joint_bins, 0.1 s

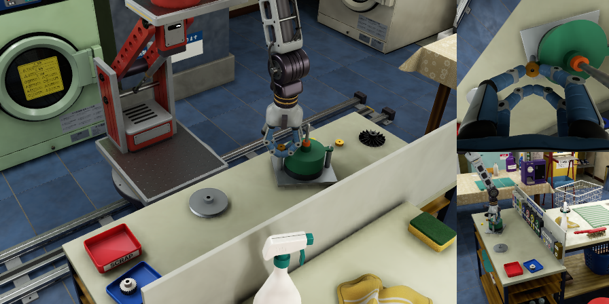R joints 3 63 94 0 23 -52, 758 -35 96, 0 0 -100, 66 75 0, 19, tips 18 -18 146, 18 17 146, -18 5 141, -18 -5 141. Torso joints 565. Base. Camera 1536 -772 911, -64 46 -61, 58 81 0

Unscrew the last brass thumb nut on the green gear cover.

127 128 127 128 128 93 12 128 122 130 128 136 131 128 134 130 128 123 129 128 128 128 128
